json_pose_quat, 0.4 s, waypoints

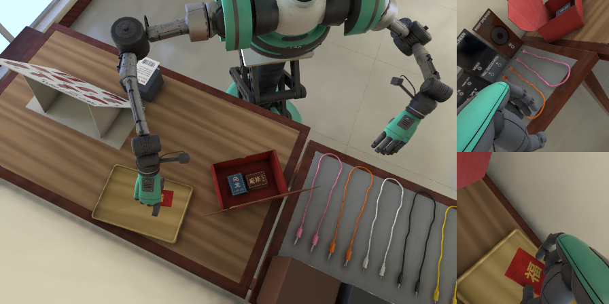R 528 -521 91, -1 0 -100, 96 -27 0, 29, tips 16 17 107, 16 78 108, 7 45 63, -10 42 56, -22 41 51. L 480 240 109, 12 -2 -99, -58 81 -9, 35, tips 15 -22 124, 21 -72 125, 4 -72 125, -12 -72 121, -27 -74 109. Base. Camera 720 -365 975, -32 9 -94, 19 98 3
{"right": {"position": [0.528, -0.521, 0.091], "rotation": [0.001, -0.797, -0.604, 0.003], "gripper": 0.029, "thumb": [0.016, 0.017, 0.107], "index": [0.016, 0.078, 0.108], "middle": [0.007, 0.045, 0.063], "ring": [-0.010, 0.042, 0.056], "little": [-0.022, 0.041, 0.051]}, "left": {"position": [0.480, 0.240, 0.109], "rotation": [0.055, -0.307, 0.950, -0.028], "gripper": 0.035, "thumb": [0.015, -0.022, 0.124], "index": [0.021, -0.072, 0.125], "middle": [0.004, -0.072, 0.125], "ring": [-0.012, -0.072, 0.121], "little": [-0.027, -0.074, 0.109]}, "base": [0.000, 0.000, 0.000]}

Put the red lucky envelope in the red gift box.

{"right": {"position": [0.519, -0.414, 0.113], "rotation": [0.002, -0.795, -0.607, 0.001], "gripper": 0.014, "thumb": [0.015, 0.024, 0.105], "index": [0.017, 0.070, 0.106], "middle": [0.006, 0.045, 0.063], "ring": [-0.011, 0.043, 0.055], "little": [-0.022, 0.042, 0.051]}, "left": {"thumb": [0.016, -0.022, 0.125], "index": [0.022, -0.072, 0.126], "middle": [0.004, -0.071, 0.125], "ring": [-0.012, -0.072, 0.122]}}
